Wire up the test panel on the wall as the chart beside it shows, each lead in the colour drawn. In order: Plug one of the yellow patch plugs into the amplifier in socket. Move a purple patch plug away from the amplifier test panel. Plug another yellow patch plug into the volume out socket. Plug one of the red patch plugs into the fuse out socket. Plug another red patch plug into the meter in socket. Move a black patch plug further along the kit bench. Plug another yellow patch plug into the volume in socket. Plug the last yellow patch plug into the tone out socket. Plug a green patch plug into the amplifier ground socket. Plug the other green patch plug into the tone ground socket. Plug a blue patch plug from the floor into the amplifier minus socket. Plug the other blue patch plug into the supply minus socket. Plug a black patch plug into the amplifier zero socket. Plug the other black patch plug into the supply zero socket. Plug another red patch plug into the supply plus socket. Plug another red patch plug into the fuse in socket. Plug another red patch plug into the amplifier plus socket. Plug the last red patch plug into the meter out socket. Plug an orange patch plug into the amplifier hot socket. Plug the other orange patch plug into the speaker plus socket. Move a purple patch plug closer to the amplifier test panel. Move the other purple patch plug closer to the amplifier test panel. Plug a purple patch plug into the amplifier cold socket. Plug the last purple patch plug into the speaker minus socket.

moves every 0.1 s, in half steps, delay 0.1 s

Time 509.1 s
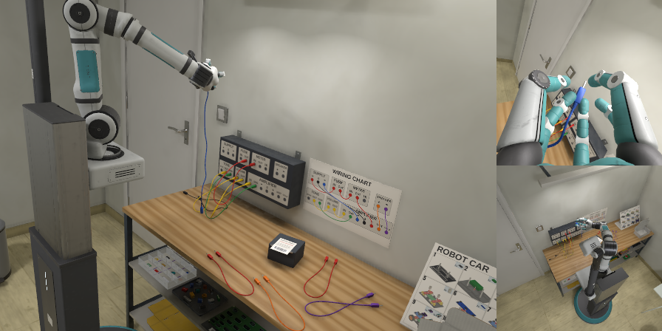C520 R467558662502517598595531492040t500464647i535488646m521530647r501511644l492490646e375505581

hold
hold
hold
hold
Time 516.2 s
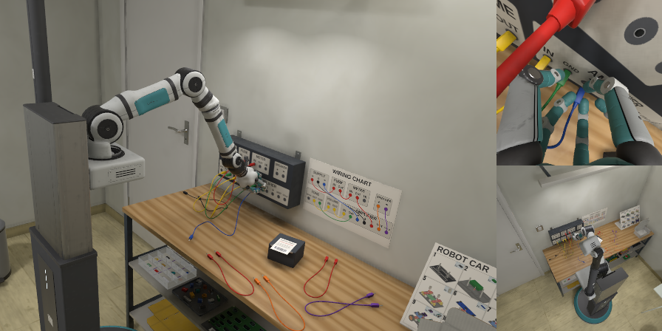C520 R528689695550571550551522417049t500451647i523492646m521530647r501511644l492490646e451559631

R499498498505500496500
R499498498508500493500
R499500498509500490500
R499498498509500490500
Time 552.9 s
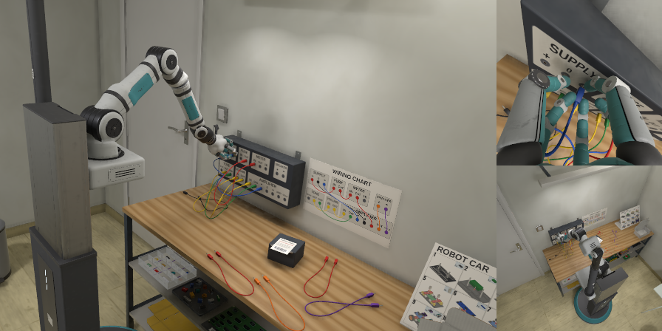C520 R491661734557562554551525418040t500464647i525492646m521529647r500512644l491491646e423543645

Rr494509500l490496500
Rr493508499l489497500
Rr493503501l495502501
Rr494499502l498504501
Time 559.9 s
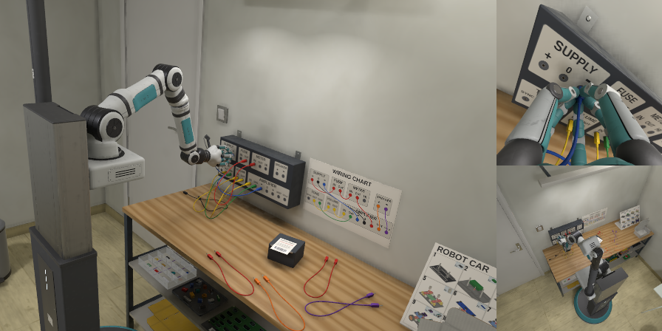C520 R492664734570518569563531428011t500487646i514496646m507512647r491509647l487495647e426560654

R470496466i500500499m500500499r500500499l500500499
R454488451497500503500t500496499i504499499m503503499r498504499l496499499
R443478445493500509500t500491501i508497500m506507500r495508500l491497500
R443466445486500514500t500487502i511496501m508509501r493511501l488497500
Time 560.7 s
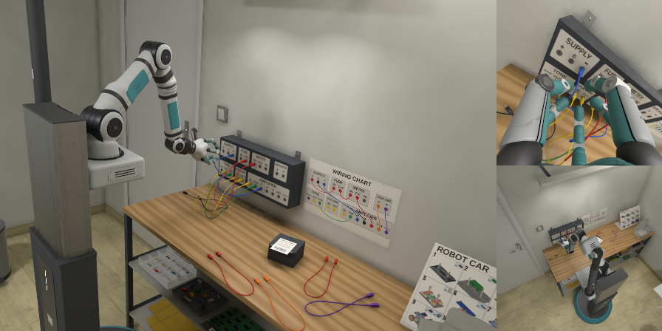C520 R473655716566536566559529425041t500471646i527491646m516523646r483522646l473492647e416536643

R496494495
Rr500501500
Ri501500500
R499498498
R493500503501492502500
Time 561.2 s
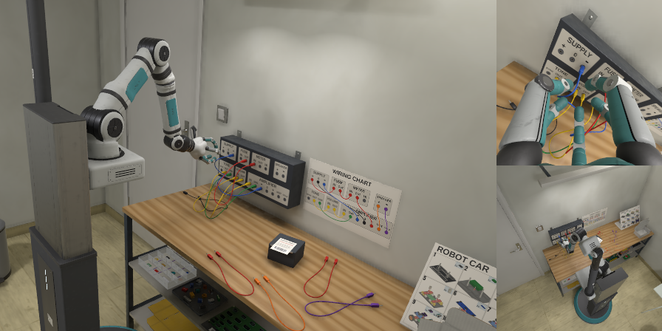C520 R473654715566537565559529424042t500471647i528491646m517524646r483523646l473491647e415535643

R483504513500480504500
R472508521501470508500
R462510529502460510500
R456518531500454511500
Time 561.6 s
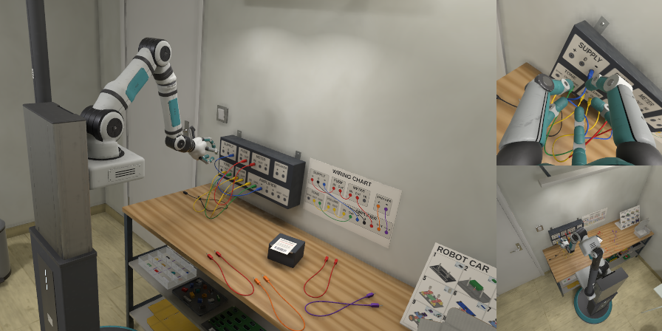C520 R467656720552540576570532436042t500471647i528491646m517524646r483524646l473491647e419536641

R453524533498452511500
R451530535495450510500
R449536534493448509500
R449540534489446506500
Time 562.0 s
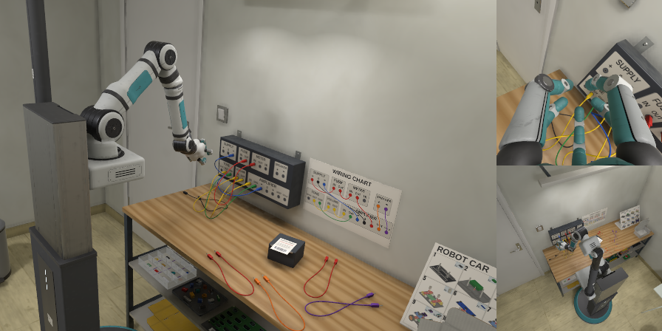C520 R456663729518545588586536463042t500471647i528491646m517524646r483524646l473491647e424541642

R450546536488446502500
R451552535487446499500
R451558534485444495500
R451564534483444489500
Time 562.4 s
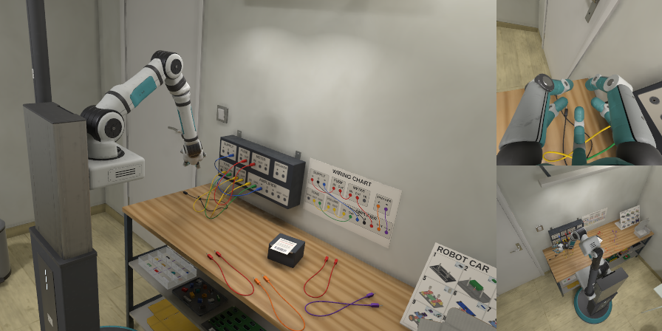C520 R443674737483553583594535497042t500471647i528491646m517524646r483524646l473491647e429551648

R453566535484446485500
R459562528485454482500
R469556520487464483500
R481542512491476488500
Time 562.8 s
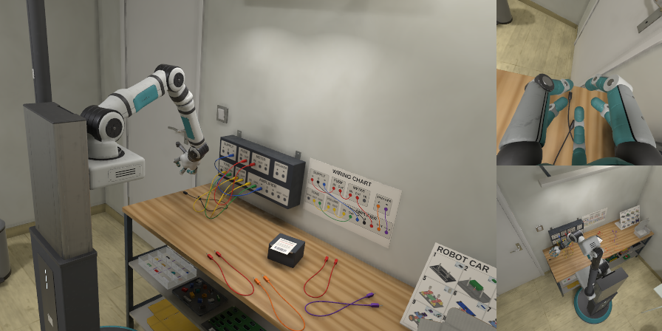C520 R433689744462566565592525529042t500471647i528491646m517524646r483524646l473491647e428564655

R491528504496488495500
R496512500499494498500
hold
hold
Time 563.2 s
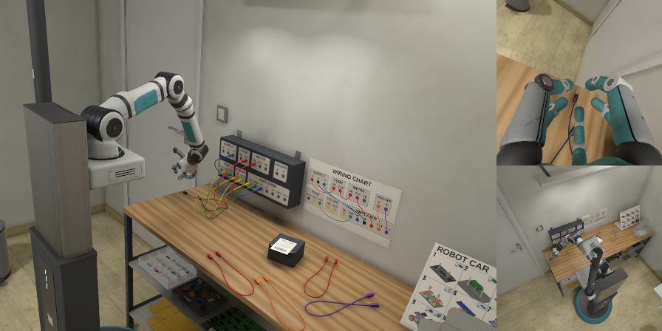C520 R431695745459569559590523536042t500471647i528491646m517524646r483524646l473491647e428568657

hold
R501508504
R505520509
R507532512500502500500
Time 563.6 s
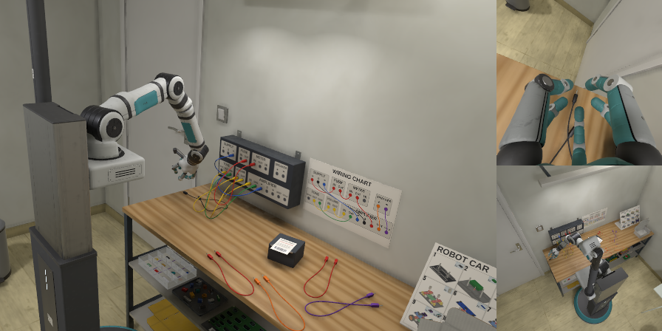C520 R432698746459570559590523536042t500471647i528491646m517524646r483524646l473491647e428571657

R509538518
R509542518
R509542518502502499500
R509542518
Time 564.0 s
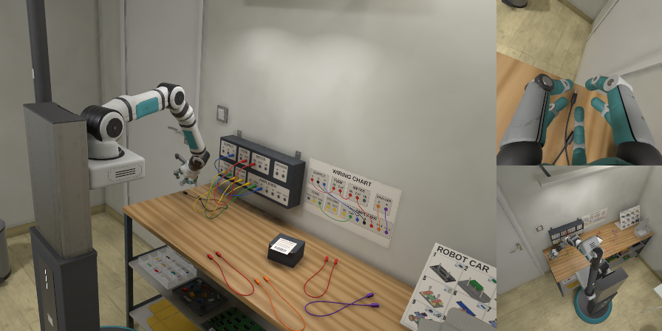C520 R434707751460569560591523535042t500471647i528491646m517524646r483524646l473491647e429582660

R509542518500502500500
R509540518
R509538518
R508530514502502499500
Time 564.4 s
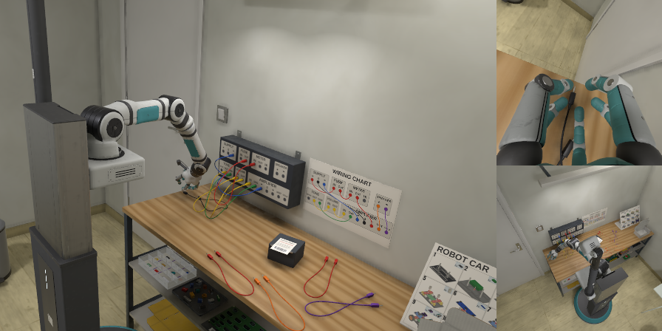C520 R436717755460570560591523535042t500471647i528491646m517524646r483524646l473491647e429595660

R505520509
R503508501
hold
hold
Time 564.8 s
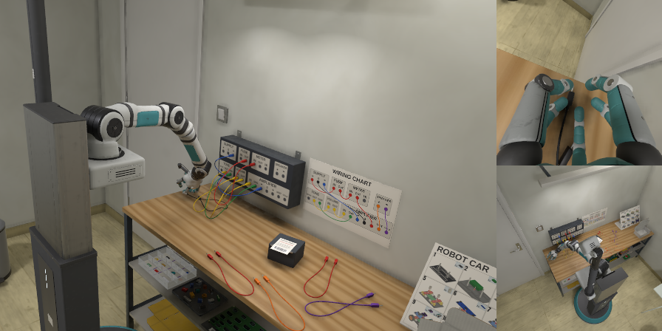C520 R436720757460569560591522534042t500471647i528491646m517524646r483524646l473491647e428599660

hold
R499502498
R498510501
R496516501
R496516501
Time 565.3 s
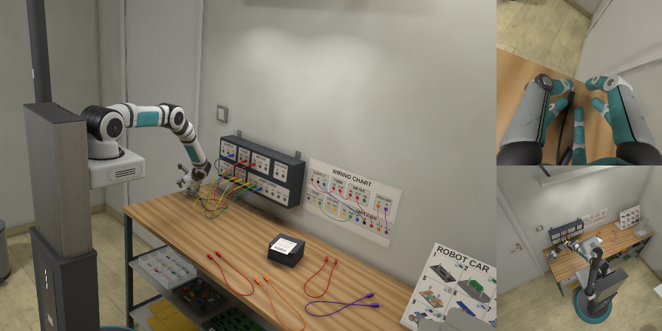C520 R436722757460569560591522534042t500471647i528491646m517524646r483524646l473491647e428602660

R497512499
R499508498
hold
Rl497500500
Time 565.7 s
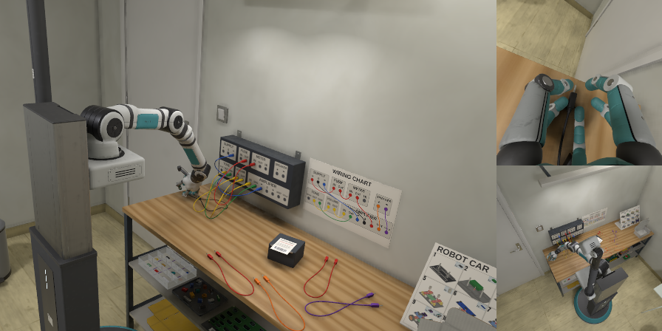C520 R436724758461569560591522534041t500471647i528491646m517524646r484523646l475491646e428605660

Rr498502501
R499502498r497502502l496501501
Rl496501501
Rt500492500i507498501m505506501r506491501l510505501
hold
Ri506498500m504505500r505490500
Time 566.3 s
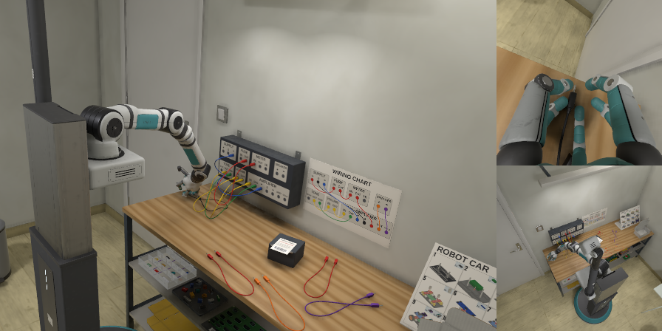C520 R436725758461569560591522534043t500467647i531490647m519526647r487519647l478492647e428605660

Rt500498500r505490500l505503500
Rr504489499l505504499
Rr503489499
Rr502488498
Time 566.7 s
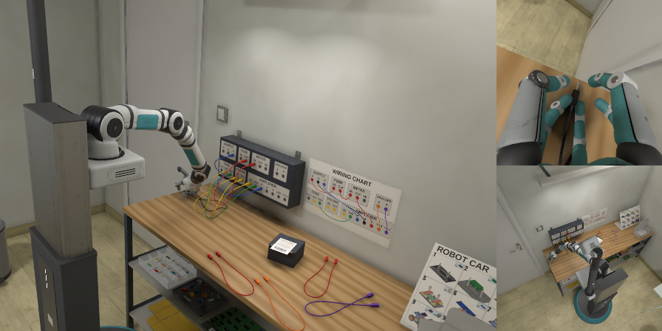C520 R436725758461569560591522534043t500463647i535489647m522530647r492513649l482491648e428605660

Rr501486497
Rr501485496
Rr499488496l505507497
hold
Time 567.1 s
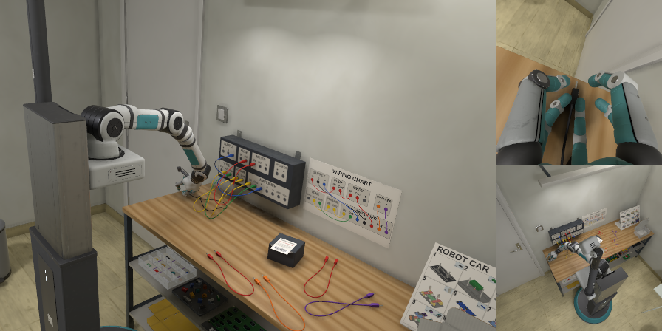C520 R436725758461569560591522534039t500463647i535489647m522530647r496508649l481490649e428605660

hold
hold
hold
Rr498498498l501505497
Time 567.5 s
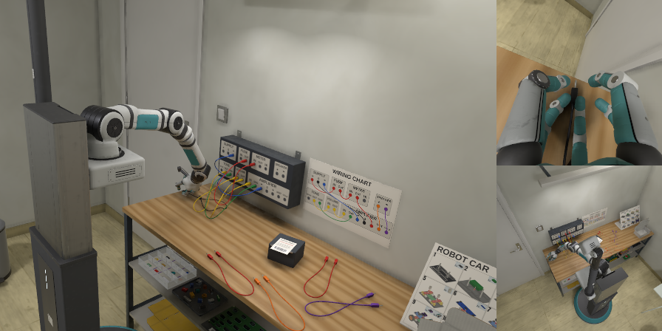C520 R436725758461569560591522534037t500463647i535489647m522530647r497506648l481490649e428605660

Rr501495495l518510491
hold
Rl516509493
Rr494494499l509508496
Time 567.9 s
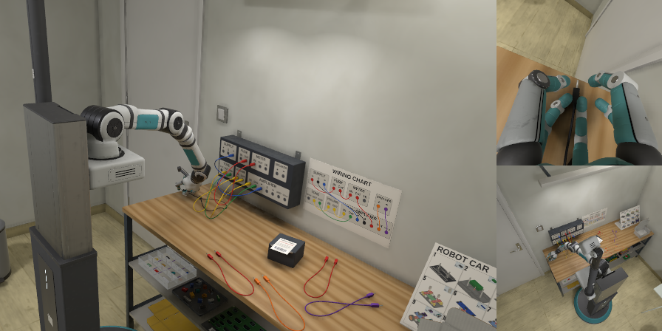C520 R436725758461569560591522534039t500463647i535489647m522530647r503508645l487491647e428605660

Rr492493500l506507497
hold
hold
hold
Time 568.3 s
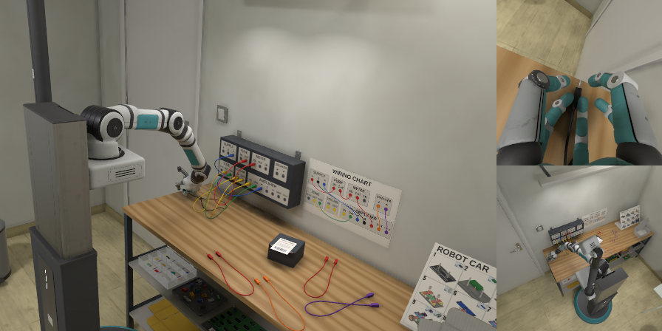C520 R436725758461569560591522534039t500463647i535489647m522530647r501508646l486491648e428605660

R500500496
R502504493
R503506490
R503504492
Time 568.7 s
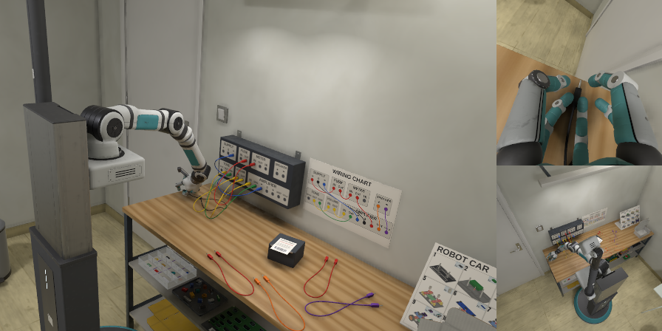C520 R436726757460569560591522534039t500463647i535489647m522530647r501509646l486491648e428606660

hold
hold
hold
Rt500508500i492502500m495493500r494509501l490497500
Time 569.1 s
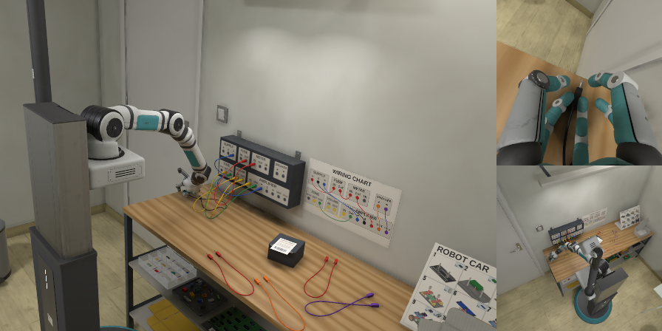C520 R437726757460569560591522534039t500463647i535489647m522530647r501509646l488490648e428607660

hold
Rr493509501l489497500
Ri497501500r493509500l489498499
Rr493509500l488498500
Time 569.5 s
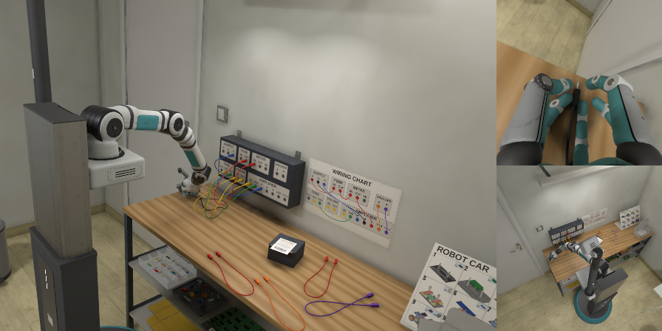C520 R437726757460569560591522534035t500471647i528491647m517523647r495517646l485488645e428606660

Rr493509499l484498502
Rr493508499l476496507
Rr492508499l476497507
Rr490511501l477499506
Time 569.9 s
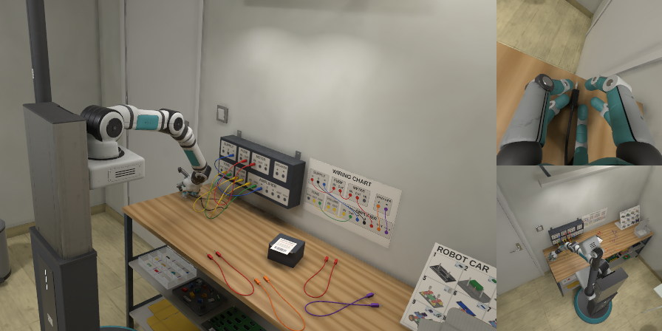C520 R437725757461569560591522534039t500471647i527491647m517523646r491523643l478485645e428606660

Rr487514504l479500506
Rr487514506l481502505
hold
hold
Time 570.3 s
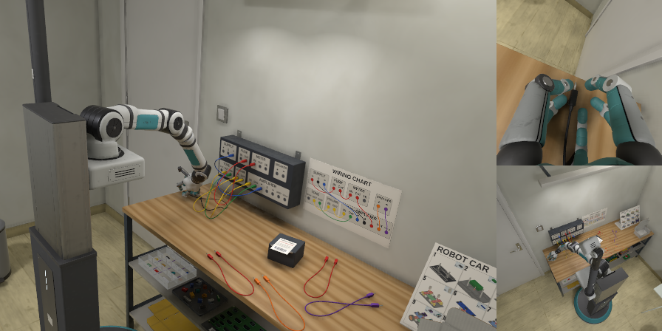C520 R437725757461569561591522534043t500471647i527491647m517523646r487529644l475486646e428605660

R498510494500494500500r502496503l499498504
R496506495498486501500r504491502l502498503
R495502498499482503500r505490501l503498503
R492494501501482502500r502491501l497498503
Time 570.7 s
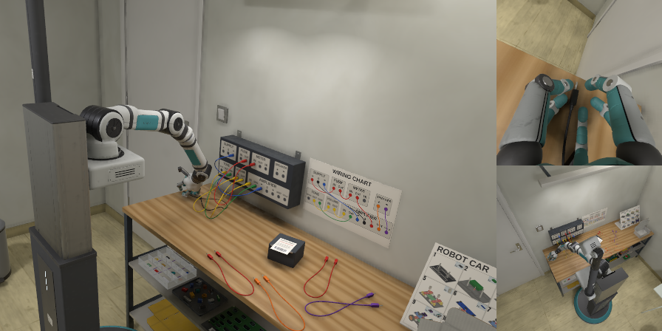C520 R437725757457570557589522540040t500471647i527491647m517523646r490524647l478485648e428609659

R494494500502486499500r499498500l491498503
R497498499502490499500r497505500l489499502
Rr496507499l490503499
Rl487505499
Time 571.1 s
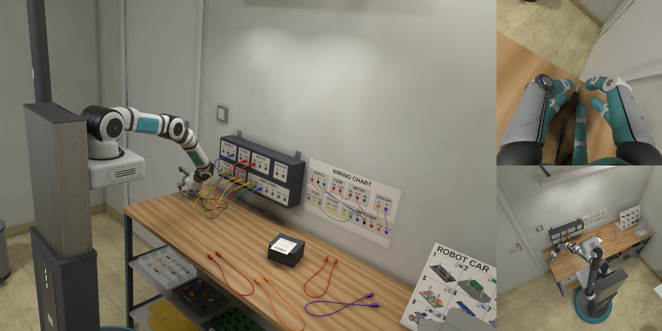C520 R436725758452570553585522548038t500471647i527491647m517523646r489521647l477484649e428612658

Rl486507498
Rr499502500l486507499
Rt500492500i508498500m505507500r503489501l499512500
Rl508512501
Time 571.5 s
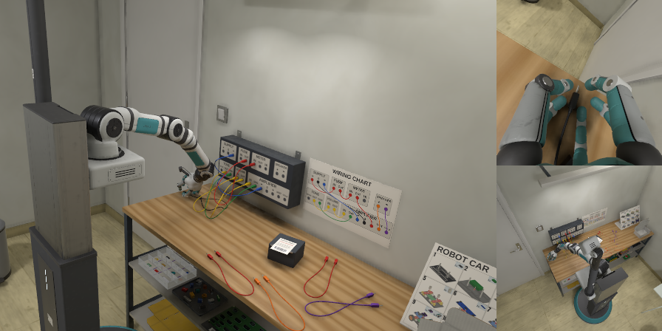C520 R435724758451569553585522548041t500471647i528491647m517523647r487526646l472488645e428612658

Rr503489501
R499502498i503499500r505490500
Rr504489499l503506500
Rr502487499l504508499
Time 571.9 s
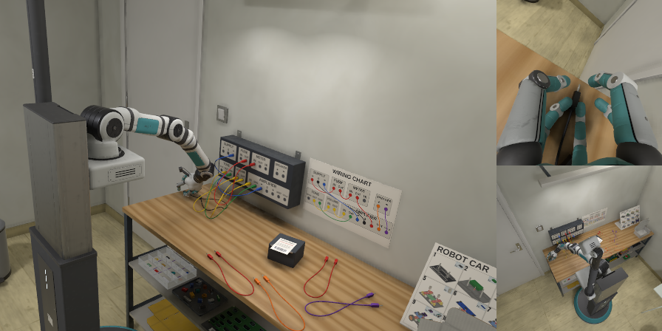C520 R436725757452570553585522548045t500463647i535489647m521529647r492516649l480496647e428613658

Rr499486498
Rr497482497
Rr497481495
Rr496482495
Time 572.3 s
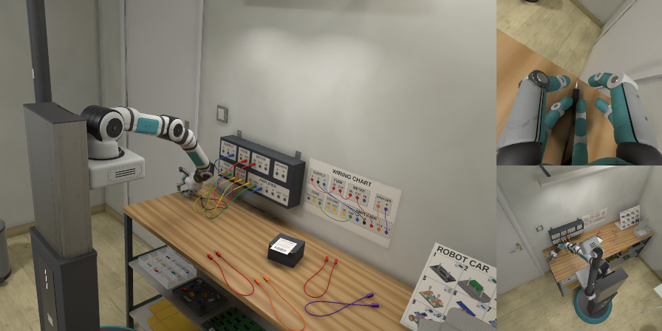C520 R436725758452570553585522548042t500463647i535489647m522530647r495512651l480495648e428612658

Rr495485495l504510497
hold
hold
hold
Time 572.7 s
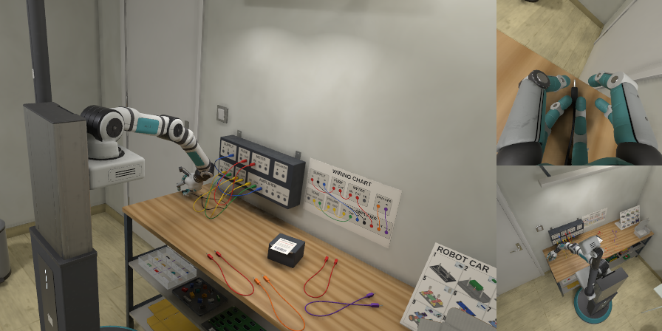C520 R436725758452570553585522548039t500463647i535489647m522530647r497509649l480494648e428612658

hold
Rr495494498l503505498
Rr501493495l518505492
hold
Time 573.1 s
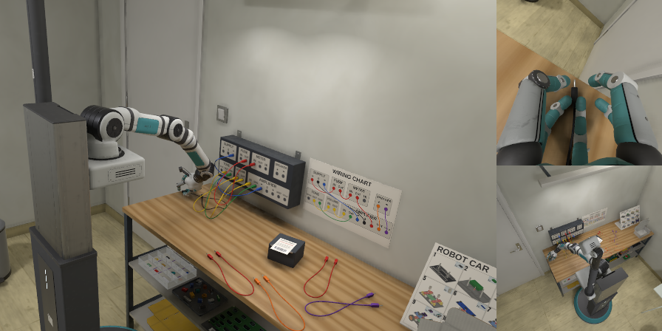C520 R436725758452570553585522548039t500463647i535489647m522530647r497509649l480494648e428612658

Rl516507493
Rr495494498l508508496
Rr494493498l506508497
Rr496493498l507507497
